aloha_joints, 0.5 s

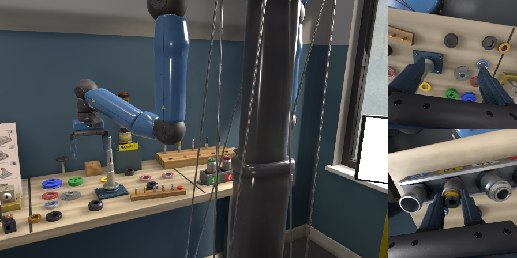R joints 22 -12 110 0 -98 -25, 339 -322 110, 0 0 -100, -6 100 0, 32. L joints 45 -7 122 0 -115 -45, 290 424 203, 0 0 -100, 0 100 0, 94. Torso joints 845. Base. Camera -784 538 548, 88 -42 -24, -43 -90 2
[0.781, -0.124, 2.136, 0.000, -2.009, -0.781, 1.00, 0.387, -0.209, 1.917, -0.003, -1.710, -0.443, 0.34, 0.845, 0.000, 0.000, 0.000]

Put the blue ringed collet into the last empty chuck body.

[0.781, -0.124, 2.137, 0.000, -2.009, -0.781, 1.00, 0.388, -0.207, 1.944, -0.002, -1.739, -0.444, 0.47, 0.845, 0.000, 0.000, 0.000]
